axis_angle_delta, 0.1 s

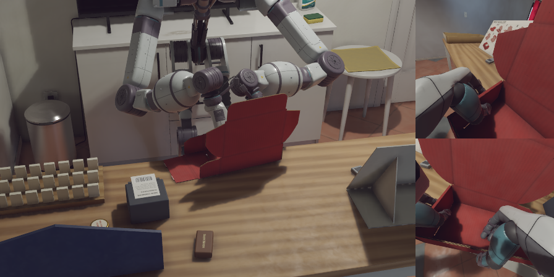R 713 -35 807, -25 20 -95, 97 0 -26, 39, tips 19 20 153, 29 78 155, 6 80 152. L 741 121 808, 58 -17 -80, -28 -96 0, 5, tips 26 -46 150, 29 -75 153, 6 -67 152. Base. Camera 2344 -412 1902, -83 15 -54, 18 98 0

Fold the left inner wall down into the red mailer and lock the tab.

right position: 0.0 0.2 -0.5; rotation: 0.22 0.97 -0.01 1.0; gripper: 3.8; thumb: 0.2 0.4 0.0; index: 0.0 0.0 0.0; middle: 0.1 0.5 0.3
left position: -0.1 0.0 -0.7; rotation: 0.21 0.98 0.00 0.5; gripper: 0.0; thumb: -0.2 -1.6 -0.6; index: 0.1 2.2 -0.9; middle: 0.1 0.9 -0.5
base: 0.0 0.0 0.0
